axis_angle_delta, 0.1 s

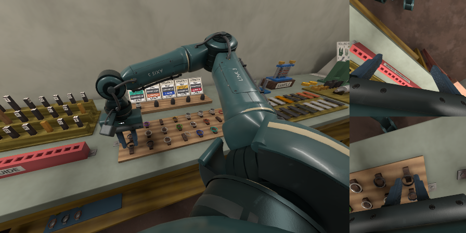R 393 -166 24, 0 0 -100, 51 86 0, 27. L 427 196 207, 0 0 -100, 0 100 0, 110. Base. Head -48 35. Camera 89 -65 333, 55 -60 -57, -74 -67 0

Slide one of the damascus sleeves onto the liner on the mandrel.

right position: 2.4 -2.0 2.1; gripper: 2.5
base: 0.0 0.0 0.0
